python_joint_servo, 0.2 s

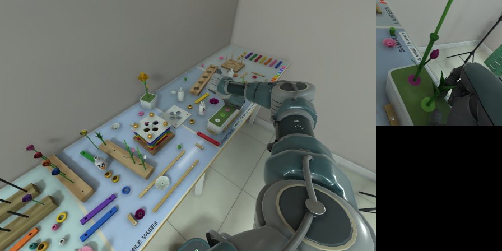R joints 72 63 -93 63 50 -89 139, 503 -612 61, 13 -21 -97, -59 -80 10, 11, tips 17 27 106, 18 63 108, 7 44 72, -10 40 64, -22 40 58. Torso joints 709. Base. Head -34 49. Camera 118 -50 627, 54 -37 -75, -56 -83 0
arm.servo_j([1.251, 1.093, -1.620, 1.105, 0.879, -1.557, 2.424])
arm.gripper.move(0.011)
arm.move_thumb(0.017, 0.027, 0.106)
arm.move_index(0.018, 0.063, 0.108)
arm.move_middle(0.007, 0.044, 0.072)
arm.move_ring(-0.010, 0.040, 0.064)
arm.move_little(-0.022, 0.040, 0.058)
torso.move(0.709)
base.move(0.000, 0.000, 0.000)
head.move(-0.600, 0.848)

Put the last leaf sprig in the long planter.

arm.servo_j([1.285, 1.148, -1.630, 1.211, 0.884, -1.608, 2.448])
arm.gripper.move(0.010)
arm.move_thumb(0.017, 0.030, 0.106)
arm.move_index(0.018, 0.064, 0.108)
arm.move_middle(0.007, 0.044, 0.073)
arm.move_ring(-0.010, 0.040, 0.065)
arm.move_little(-0.022, 0.040, 0.059)
